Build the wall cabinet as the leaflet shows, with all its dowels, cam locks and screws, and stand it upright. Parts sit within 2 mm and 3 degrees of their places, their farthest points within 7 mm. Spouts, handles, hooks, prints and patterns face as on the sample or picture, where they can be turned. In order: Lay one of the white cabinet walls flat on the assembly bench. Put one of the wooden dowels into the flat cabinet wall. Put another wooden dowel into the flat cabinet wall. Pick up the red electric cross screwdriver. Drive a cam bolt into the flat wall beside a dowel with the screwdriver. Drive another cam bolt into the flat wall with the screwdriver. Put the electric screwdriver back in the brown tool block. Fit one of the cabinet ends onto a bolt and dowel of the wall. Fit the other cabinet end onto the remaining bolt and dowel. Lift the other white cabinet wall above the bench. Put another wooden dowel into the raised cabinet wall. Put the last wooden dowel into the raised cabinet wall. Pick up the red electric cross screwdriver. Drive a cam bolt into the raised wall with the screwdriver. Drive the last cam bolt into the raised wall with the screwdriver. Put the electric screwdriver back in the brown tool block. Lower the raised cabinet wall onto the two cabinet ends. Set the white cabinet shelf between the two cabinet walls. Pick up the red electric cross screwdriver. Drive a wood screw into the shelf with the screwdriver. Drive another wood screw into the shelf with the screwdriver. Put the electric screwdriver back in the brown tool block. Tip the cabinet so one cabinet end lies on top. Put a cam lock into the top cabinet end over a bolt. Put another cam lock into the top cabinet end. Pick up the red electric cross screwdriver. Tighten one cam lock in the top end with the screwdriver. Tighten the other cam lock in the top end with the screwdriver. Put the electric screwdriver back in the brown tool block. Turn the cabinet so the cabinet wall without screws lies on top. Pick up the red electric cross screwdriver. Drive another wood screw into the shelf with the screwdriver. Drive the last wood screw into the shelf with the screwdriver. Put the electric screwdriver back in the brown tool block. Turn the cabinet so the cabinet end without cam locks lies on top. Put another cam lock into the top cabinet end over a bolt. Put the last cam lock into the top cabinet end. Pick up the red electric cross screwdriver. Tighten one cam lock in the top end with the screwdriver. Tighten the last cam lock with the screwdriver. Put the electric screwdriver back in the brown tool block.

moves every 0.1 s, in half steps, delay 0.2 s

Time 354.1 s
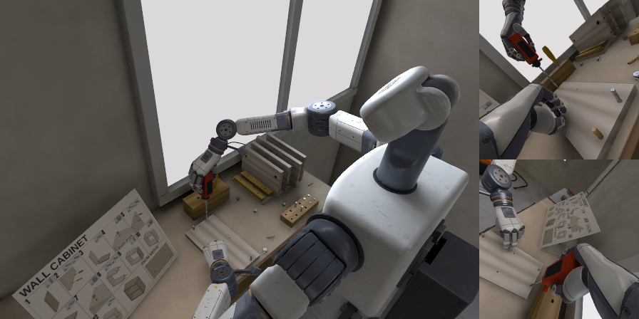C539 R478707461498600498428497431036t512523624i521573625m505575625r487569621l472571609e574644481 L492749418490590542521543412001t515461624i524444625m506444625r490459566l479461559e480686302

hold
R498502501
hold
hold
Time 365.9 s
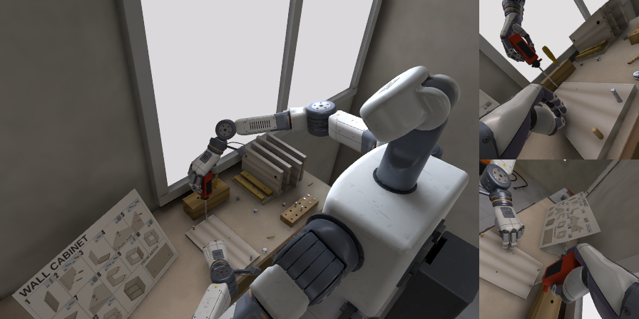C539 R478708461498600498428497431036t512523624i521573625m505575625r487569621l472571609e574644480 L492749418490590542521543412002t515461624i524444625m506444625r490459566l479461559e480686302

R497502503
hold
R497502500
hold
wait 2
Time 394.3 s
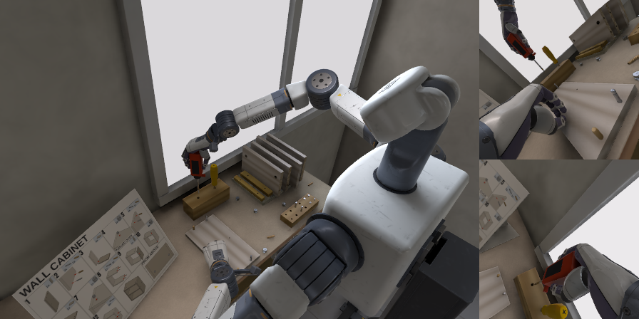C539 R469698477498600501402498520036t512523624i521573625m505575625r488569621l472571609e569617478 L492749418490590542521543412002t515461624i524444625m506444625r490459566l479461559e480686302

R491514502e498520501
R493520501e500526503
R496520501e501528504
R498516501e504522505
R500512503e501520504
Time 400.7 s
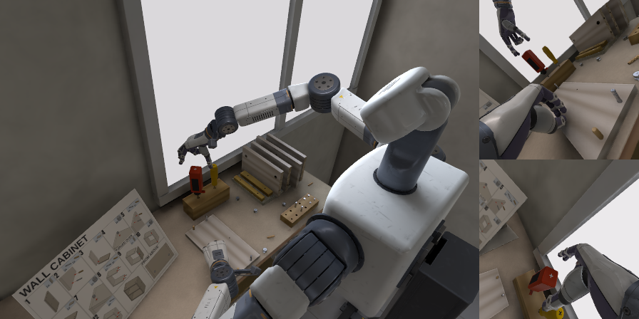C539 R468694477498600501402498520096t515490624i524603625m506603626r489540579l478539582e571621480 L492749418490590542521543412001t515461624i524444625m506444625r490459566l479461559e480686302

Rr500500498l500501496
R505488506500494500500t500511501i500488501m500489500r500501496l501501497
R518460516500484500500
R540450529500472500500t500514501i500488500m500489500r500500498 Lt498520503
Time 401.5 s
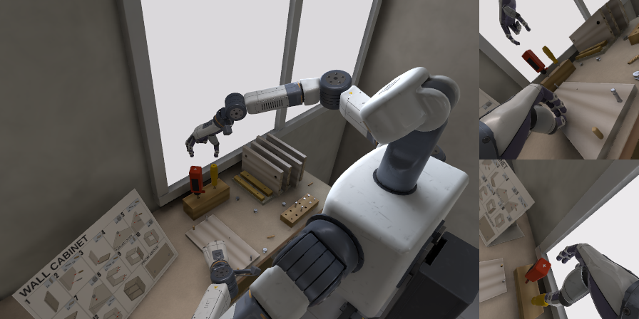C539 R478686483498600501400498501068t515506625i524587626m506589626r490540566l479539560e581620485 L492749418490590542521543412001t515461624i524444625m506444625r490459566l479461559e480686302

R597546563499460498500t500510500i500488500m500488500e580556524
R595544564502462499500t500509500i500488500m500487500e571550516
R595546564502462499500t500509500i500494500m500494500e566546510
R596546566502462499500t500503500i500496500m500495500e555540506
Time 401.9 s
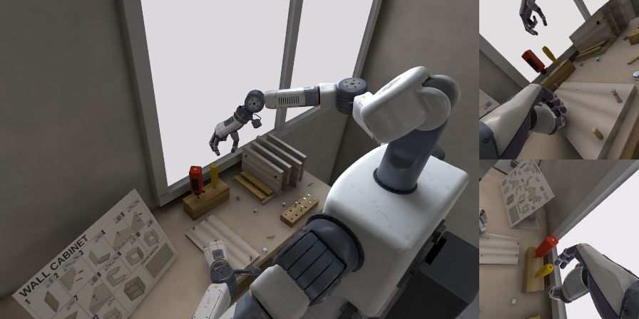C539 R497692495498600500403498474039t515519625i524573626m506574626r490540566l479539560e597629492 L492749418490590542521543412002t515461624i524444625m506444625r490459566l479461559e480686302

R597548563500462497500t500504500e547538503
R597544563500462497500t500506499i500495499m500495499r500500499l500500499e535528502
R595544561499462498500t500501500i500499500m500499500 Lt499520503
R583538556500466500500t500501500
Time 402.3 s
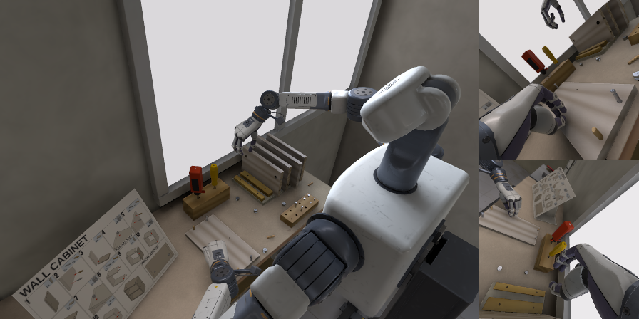C539 R516701507499600500413499451027t515525625i524567626m506567626r490540566l479539560e609637493 L492749418490590542521543412002t515461624i524444625m506444625r490459566l479461559e480686302

R564532543500474500500t500499500i500502500
R537520526500484497500l500500501
R516510513500492497500
hold
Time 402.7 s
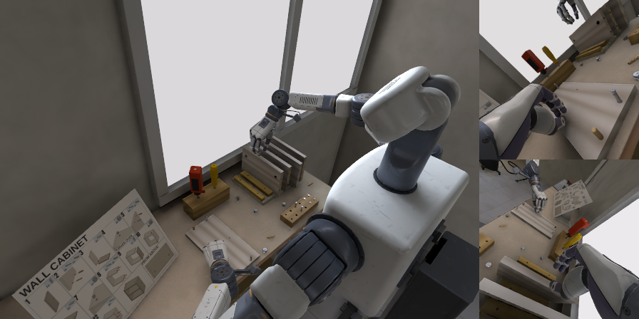C539 R532708517499600500425499434024t515527624i524566625m506566626r490540566l479539559e614642493 L492749418490590542521543412002t515461624i524444625m506444625r490459566l479461559e480686302

hold
hold
R498528501
R498556501
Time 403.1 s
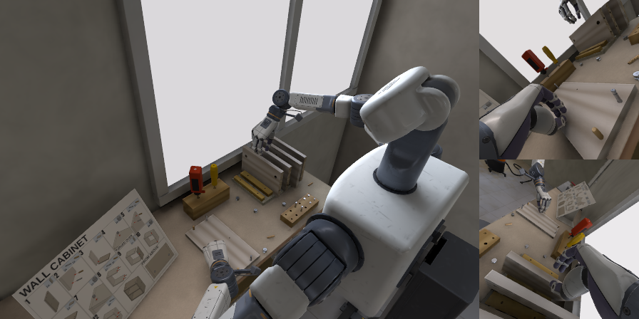C539 R533708518500600500426500432024t515527624i524567625m506566626r490540566l478539560e613642493 L492749418490590542521543412002t515461624i524444625m506444625r490459566l479461559e480686302

R498572501
R496564501e485522492
R497550500e489514493 Lt499519503
R497534500e491514495
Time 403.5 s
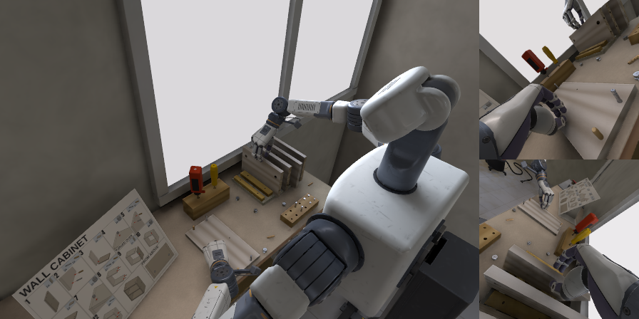C539 R533718518500600500426500433024t515527624i524567625m506566626r490540566l478539560e611647492 L492749418490590542521543412002t515461624i524444625m506444625r490459566l479461559e480686302

R498524501e493514495
R500518503 Lt499519504
R498512501
hold
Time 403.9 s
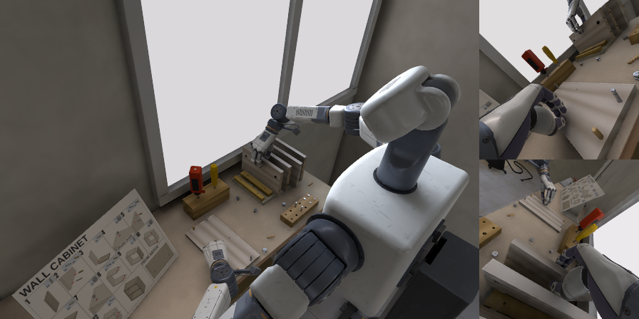C539 R533725518500600500426500433024t515527624i524567625m506566626r490540566l478539560e609650491 L492750418490590542521543412002t515461623i524444625m506444625r490459566l479461559e480686302

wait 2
Rt500505500i500495500m500494500
hold
Ri500495500m500494499
Rt500504500i500495500m500494499
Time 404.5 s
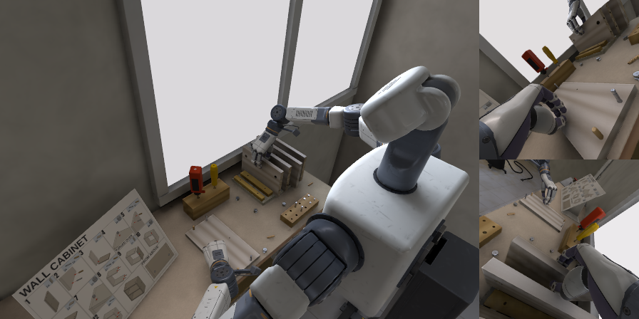C539 R533725517500600500426500433023t515528624i524566625m506565626r490540566l478539560e609651491 L492749418490590542521543412002t515461624i524444625m506444625r490459566l479461559e480686302

Rt500504500i500495500m500499500
Rt500499500i500495500
Rt500506498i499498499m500497498l501500499
Rt501516495i498493497m499492496r500501498l501500498
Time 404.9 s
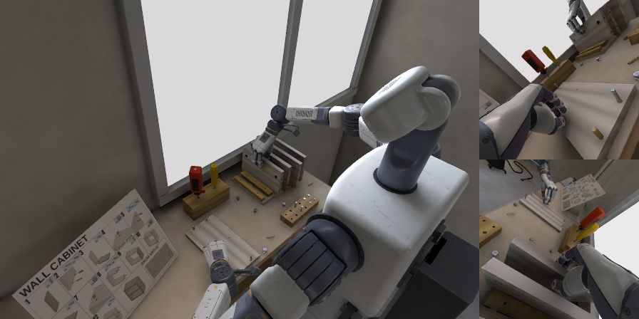C539 R533725517500600500426500433013t515532625i524560626m506560626r490540566l478539560e609651491 L492749418490590542521543412002t515461624i524444625m506444625r490459566l479461559e480686302

Rt502525491i498490496m499488495r500500497l501500497
Rt503526490i498488495m499488495r500500497
Rr500500497l501500497
Ri498488495m499488494r500500497
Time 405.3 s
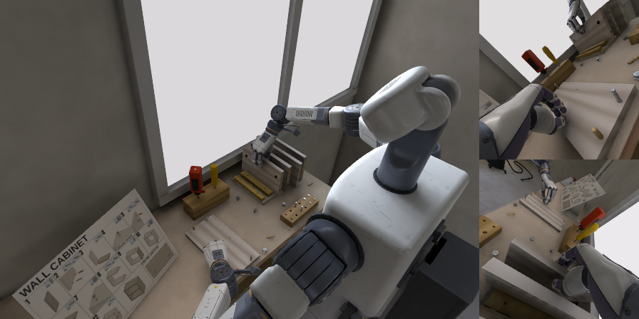C539 R533725517500600500426500433011t515533624i524559625m506559625r490540563l479540557e609651491 L492749418490590542521543412002t515461624i524444625m506444625r490459566l479461559e480686302

Rl500500498
Rr500500497l500500498
hold
R497494503r500501497l500501498 L497512497t498526502i500493500m500493500
R496466501 L497486500t498539500i500484500m500483500
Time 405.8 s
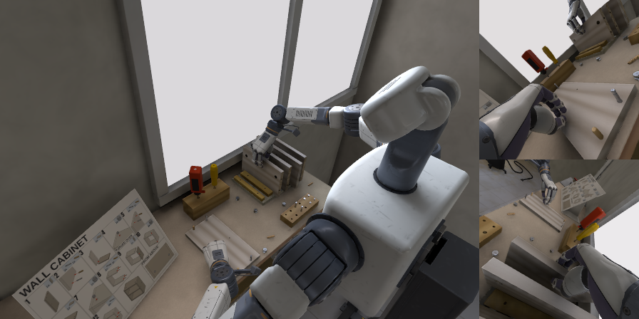C539 R533726517500600500426500433010t515533624i524559625m505559625r490540559l479540554e609651491 L492749418490590542521543412002t515461624i524444625m506444625r490459566l479461559e480686302

R495436497500504500500 L494450502497500497500t498541499
R489422481497516500500r500501499l500501498 L488416507498496488500t498535498e453450506
R483430464494528499500 L479394512499490477500t500503499e442436509
R477446454493538501500 L470386517499486467500t503483501
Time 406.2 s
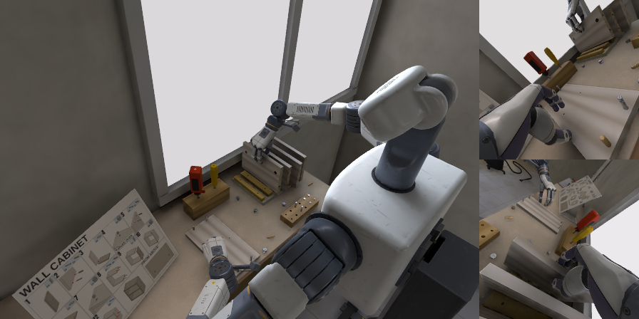C539 R532718517500600500425500434010t515533624i524559625m505559625r490541557l478541552e611648492 L491744418491591541522542412051t514496624i524430625m506429625r490459566l479461559e478683302

R476462452493540501500r499501499e542470504 L467388520498484463500t503479501
R476472452493542501500e532474504 L464390522499484462500t501485500
R476472452492542499500e528472503 L464390522499484462500
R476472450490542501500e523474502 L464390519498484460500
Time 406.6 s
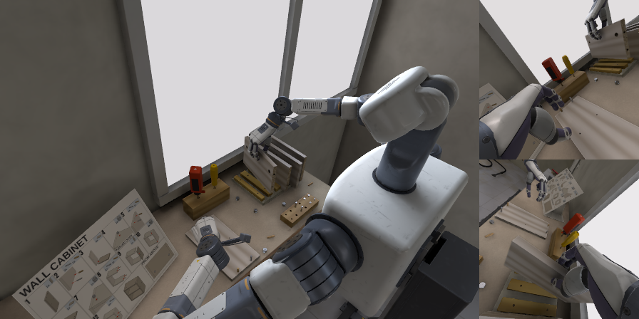C539 R528709508500600496411498454010t515533624i524559625m505559625r490542556l478542551e619642493 L486722422507591540539535415040t516483625i524428625m506427625r490459566l479461559e467671304

R476470450491542502500e515472503 L466390518498484460500
R476472450493542501500e510468502 L466392518498484460500
R476472450493542501500e503460503 L465392521499484462500
R475472451492542499500 L464392522498482463500
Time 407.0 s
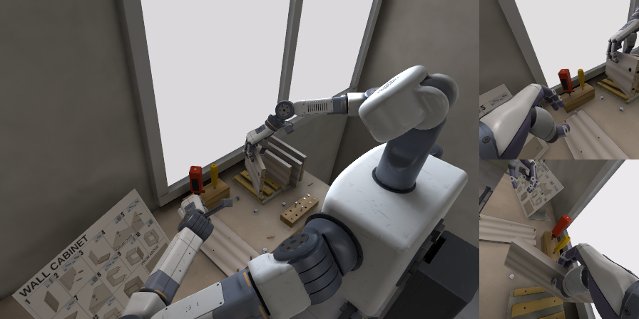C539 R523703499498600490402496481010t515533624i524559625m505559625r490542556l478542551e624636493 L480700426526587541556521420036t515479624i524428625m506427625r490459566l479461559e460657306

R475472451490542501500 L467398520498484463500
R475470451490542501500 L475416513497488469500
R476472450492542499500 L482438510499492477500
R476472450492542499500 L491466505500494487500
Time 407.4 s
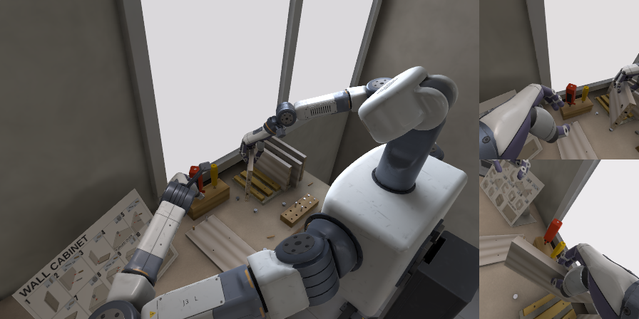C539 R518698489494599486401496509010t515533624i524559625m505559625r490542556l478542551e624628494 L474679430543579544567505426036t515479624i524428625m506427625r490459566l479461559e457648308

R476472450492542499500
R475472451493542501500
R475472451493542501500t502525490i498487495r500501500
R475474451488542502500
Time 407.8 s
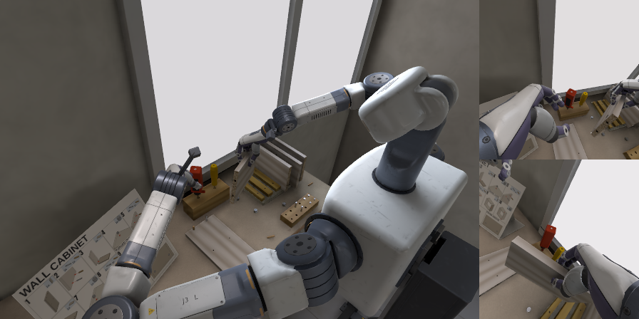C539 R513693479491598483407497537010t515533624i524559625m505559625r490542556l478542551e620624494 L472673431547576545570499429036t515479624i524428625m506427625r490459566l479461559e456646309

R475474451487542503500
R475480451482536510500
R473486452479530515500
R475496461473522520500
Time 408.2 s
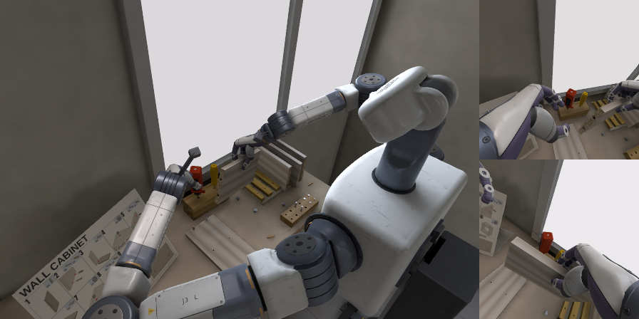C539 R508688469484597480421499561010t514533624i524559625m505559625r490543556l478542551e613625494 L472673431547576545570499429036t515479624i524428625m506427625r490459566l479461559e456646309

R477502470470514523500e508534501
R482508478469508528500e520540499
R482510481470502530500
R483514480470500530500
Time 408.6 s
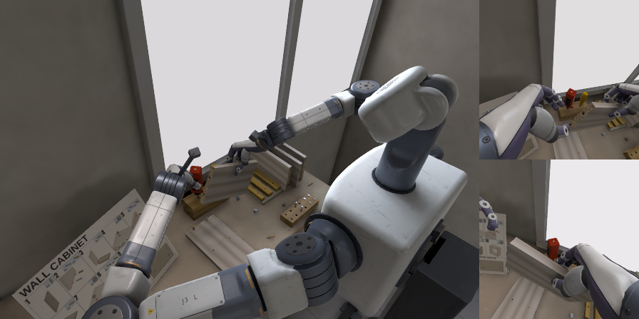C539 R502687461467588466430501571010t514533624i524559625m505559625r490543556l478542551e611631494 L472673431547576545570499429036t515479624i524428625m506427625r490459566l479461559e456646309

R483514483470500530500
R483514483470500533500
R482516481470500533500
R482516481472500532500
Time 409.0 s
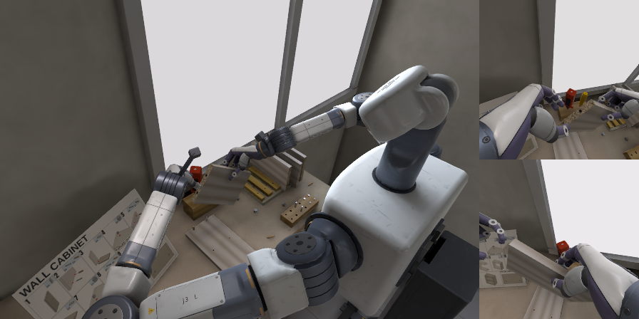C539 R498690457451571450430502571010t514533624i524559625m505559625r490543556l478542551e615641493 L472673431547576545570499429036t515479624i524428625m506427625r490459566l479461559e456646309

R482514481472500529500
R488510489481500521500
hold
hold
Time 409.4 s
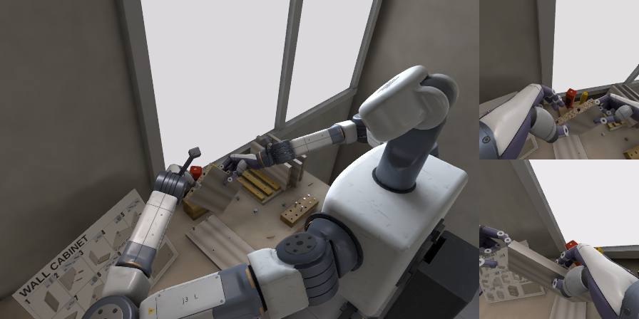C539 R494692453439549438430501571010t514533624i524559625m505559625r490543556l478542551e619657489 L472673431547576545570499429036t515479624i524428625m506427625r490459566l479461559e456646309

hold
hold
R502498499
R503496497
R503496497
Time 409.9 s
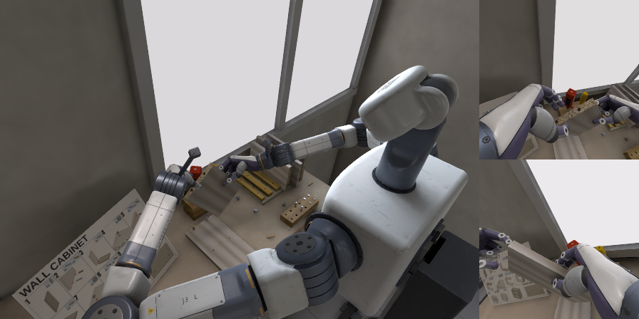C539 R494692453438547438430500571010t514533624i524559625m505559625r490543556l478542551e620660488 L472673431547576545570499429036t515479624i524428625m506427625r490459566l479461559e456646309

R503496497t504525490m501489496
hold
hold
R500498500
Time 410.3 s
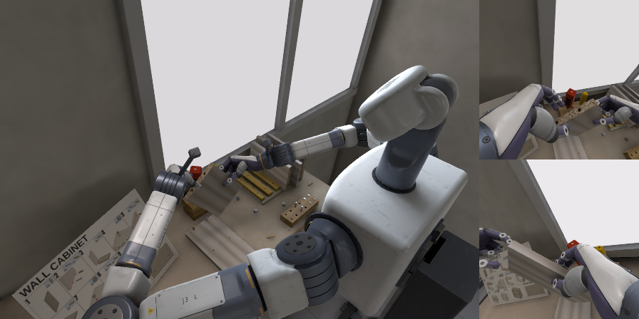C539 R494692453438547438430500571010t514533624i524559625m505559625r490543556l478542551e620660488 L472673431547576545570499429036t515479624i524428625m506427625r490459566l479461559e456646309

L506496501498500504500t500499500i499501500m500501500
L516486500496498514500t501489498i499505499m500506498r500500498l500500499
L525486502495498519500t500497500i500501500m500502500r499500500l501500500
L529510513496498514500t501487497i499507499m500507498r500500498l500500499
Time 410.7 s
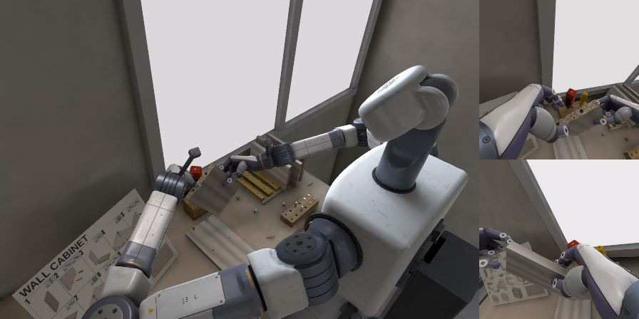C539 R494692452438547438430500571010t514533624i524558625m507559625r490543556l478542551e620660488 L472673431547576545570499429036t515479624i524428625m506427625r490459566l479461559e456646309

L525534521t499504501i500499501m500499501r500500501l500500501
L519540520m500498501
L514530517
L512522511
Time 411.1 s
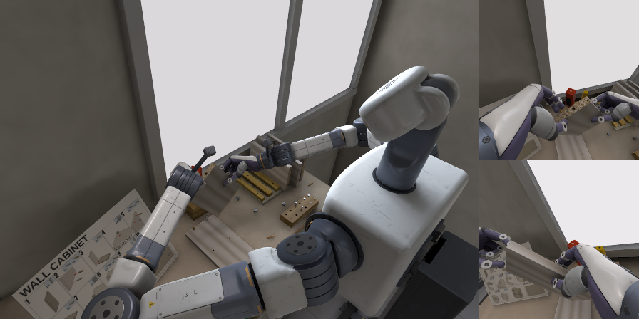C539 R494692452438547438430500571010t514533624i524558625m507559625r490543556l478542551e620660488 L477674433539581543571503430021t516469623i523434625m506433624r490460565l479461559e455648314

Rt505525490i497487495 L508514506
Li500499500
hold
hold
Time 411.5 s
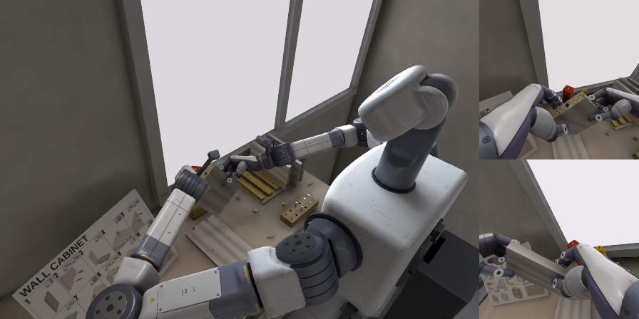C539 R494692452438547438430500571010t514533624i524558625m507559625r490543556l478542551e620660488 L479679436539581543571503430031t515476624i523430626m506430625r490460566l478461560e455651317

Lt500494500i500506500m500505500
hold
Li500506500m500506500
Lt500495500i500506500m500506500
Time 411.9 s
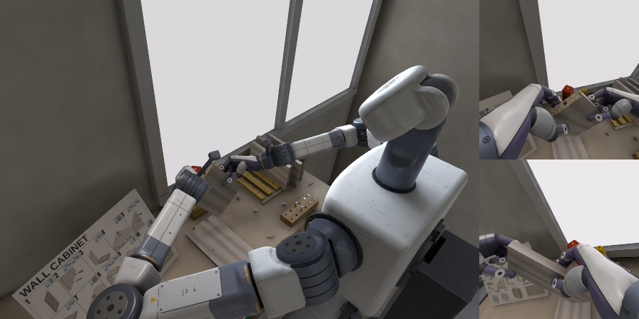C539 R494692452438547438430500571010t515533624i523559625m507559625r490543556l478542551e620660488 L479679436539581543571503430030t515475625i523431626m506431626r490460566l478461560e455651317

Lt500496500i500507500m500506500
Lt500495500i500507500m500506500
Lt500495500i500501500m500506500
Lt501493498i499505498m500503498r500500499l500500499
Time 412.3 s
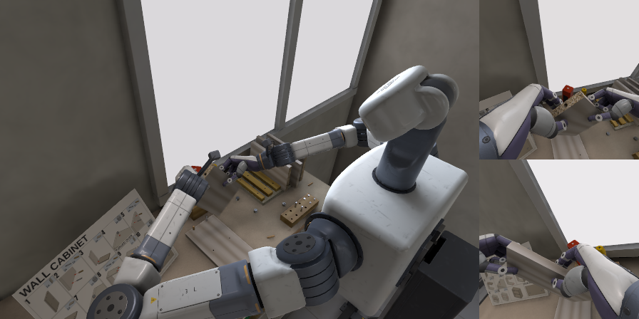C539 R494692452438547438430500571010t514533624i523558625m507559625r490543556l478542551e620660488 L479679436539581543571503430015t515469625i524439626m506438626r490460566l478461560e455651317

Lt502483494i498510496m499507496r500500497l501500498
Lt503475489i498515494m499511493l501500497
Lt503475490m499512494r500500497
R500498500497502500500t506525490i498488495m499488495 Lt502475490i497515495r500500497l501500497
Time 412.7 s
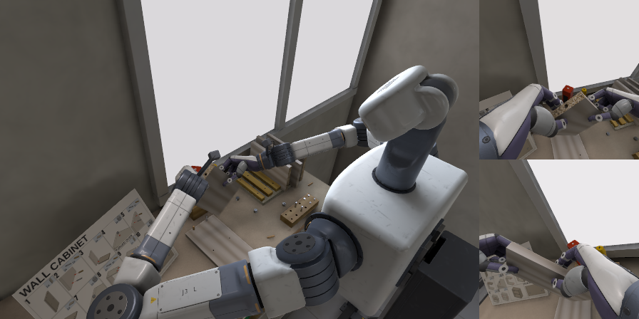C539 R494692452438547438429500571010t514533624i523558625m507559625r490543556l478542551e620660488 L479679436539581543571503430011t515467624i524441626m506441625r490459564l479461558e455651317

Lm499512495r500500497
Lr500500497l501499498
Lt503475490i498515494r500500497l500500498
R500500500501500502500t505522492i498490496m498490495
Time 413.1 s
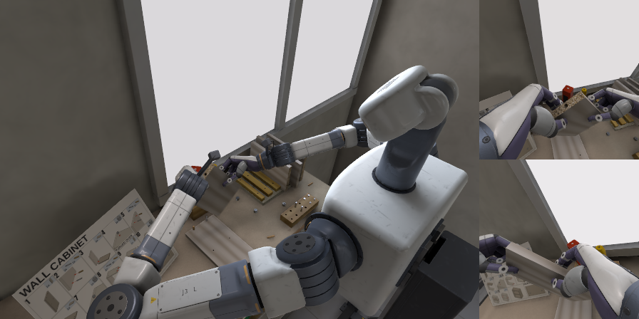C539 R494692452437547438430501571010t514533624i523558625m507559625r490543556l478542551e620660488 L479679436539581543571503430010t515466624i523441626m506441625r490460561l479461555e455651317

Rt502509497i499496498m499496498 Lr500499497l500500498
R500500500500500500500t500499500i500501500m500501500
R501498502t500497500i500503500m501503500
Rt501496500i500505500m501505500 Lr499499499l500499499
Rt501490500i500511501m500512500r500498503l500499503
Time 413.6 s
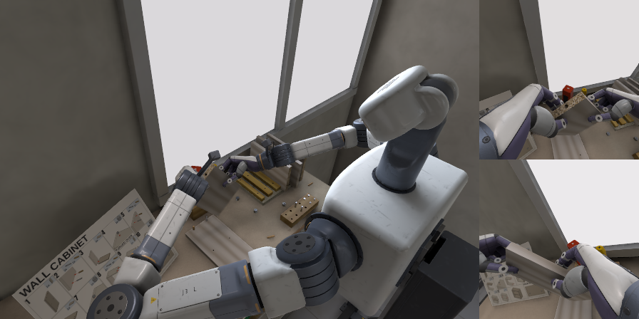C539 R494692452437547438430500571012t514532624i523559625m507559625r490543556l478542551e620661488 L479680436539581543571503430010t515467624i524442626m506441625r490459557l479461552e455651317

Rt501490500m500510500r500497504
Ri501507500m499506500r500498506l501498506 Lr500499499l500499499
Rt501499500l501499504
Rt500502500
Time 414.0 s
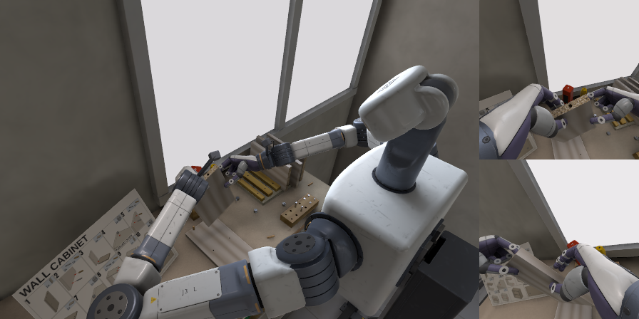C539 R494692453437547438430501571032t514522625i523569626m507570625r490541559l478541553e620660488 L479680436539581543571503430010t515467624i524442626m506442625r490458557l479460551e455651317

R503500500r500500502l500500502
R518490516r500500502
R539480538500502500500r500500502l500500502e541460512
R557498559502508499500r500500502e560466507
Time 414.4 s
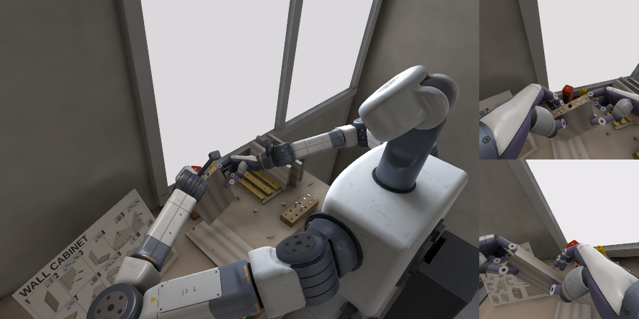C539 R494692453437547438430501571035t515522624i524571625m506571625r490540563l478539557e620660488 L479680436539581543571503430010t515467624i524442626m506442625r490458556l478459551e455651317

R564530567502514496500l501500501 L501498502
R559566565503520495500 L499502514492500509500
R550584560503524495500 L493510532480500519500e490490566
R543598555503524495500 L489516546472500526500
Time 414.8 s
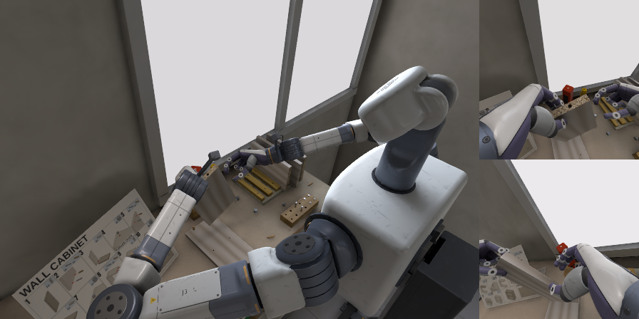C539 R503692462435548441434501575034t515522624i524571625m506571625r490540566l478539559e630655489 L479680436539581543571503430010t514467624i524442626m506442625r490458556l478459551e455651318

R540600555503526495500 L487516553469500528500
R542600554503526495500 L488516551469500528500
R542600551505526496500 L490516547469500528500
R544598549505524496500e522558451 L492516546469500528500
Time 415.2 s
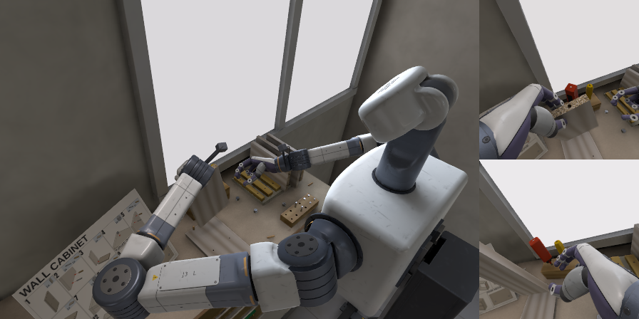C539 R512710474428552454446501584034t515522624i524571625m506571625r490540566l479539559e640667482 L477683443526592529570502429010t514467624i524442626m506441625r490458556l478459551e454650333

R543596548503524495500 L492516546469500528500
R535578541503520495500 L492518538477498522500
R526562531502516496500 L495520525484500516500
R511532517503510497500 L496518511492500509500
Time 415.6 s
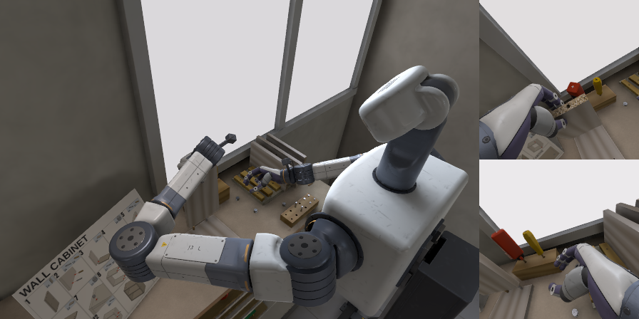C539 R520729485424556467461501592034t515522624i524571625m506571625r490540566l479539559e645678472 L474687452507599508570501428010t514467624i524442626m506441625r490458556l478459551e456646353

R504512505 L497516503
L499516498
L500516500500500500500t504474489r500499500
hold
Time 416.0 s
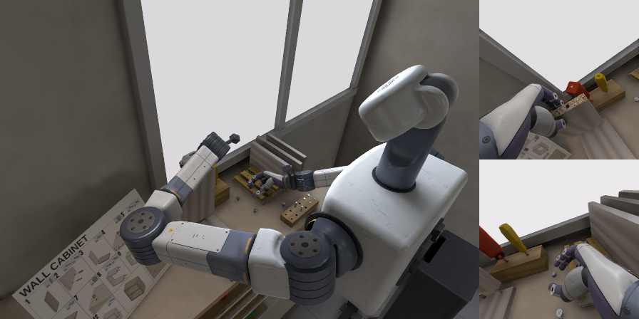C539 R523738489422558474468500595034t515522624i524571625m506571625r490540566l479539559e645684467 L473691455500600500570500429010t514467624i524442626m506441626r490458556l478459551e458646359

hold
L503498500
hold
hold
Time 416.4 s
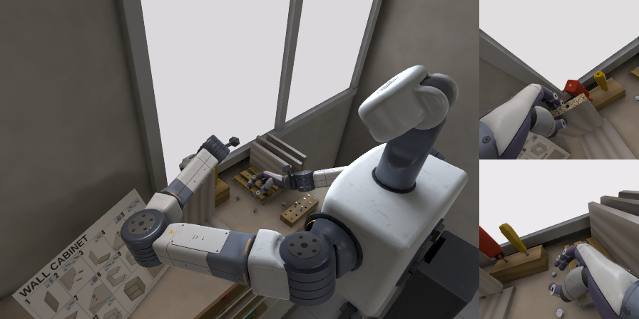C539 R523738490423558474468500595034t515522624i524571625m506571625r490540566l479539559e645684467 L473694455500600500570500429010t514467624i524442626m506441626r490457556l478459551e458648359

hold
hold
L500496500
hold
hold
